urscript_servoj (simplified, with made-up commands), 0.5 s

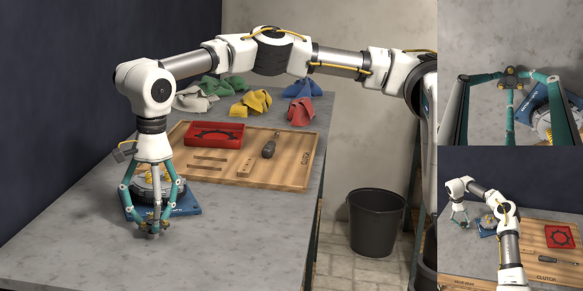R joints 107 -5 -106 50 -71 84 -65, 623 168 34, 0 0 -100, 46 -89 0, 39, tips 0 -25 199, 22 13 199, -23 14 199. Torso joints 257. Base. Camera 274 1241 609, 18 -92 -34, -98 -20 2
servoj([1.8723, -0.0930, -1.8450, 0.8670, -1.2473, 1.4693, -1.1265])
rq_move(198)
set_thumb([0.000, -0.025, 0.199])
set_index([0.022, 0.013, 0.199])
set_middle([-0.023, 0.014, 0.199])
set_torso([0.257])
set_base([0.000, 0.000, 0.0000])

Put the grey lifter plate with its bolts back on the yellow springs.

servoj([1.9700, -0.0245, -1.7953, 0.8858, -1.2136, 1.5721, -1.1662])
rq_move(219)
set_thumb([0.000, -0.015, 0.196])
set_index([0.009, 0.005, 0.195])
set_middle([-0.010, 0.005, 0.195])
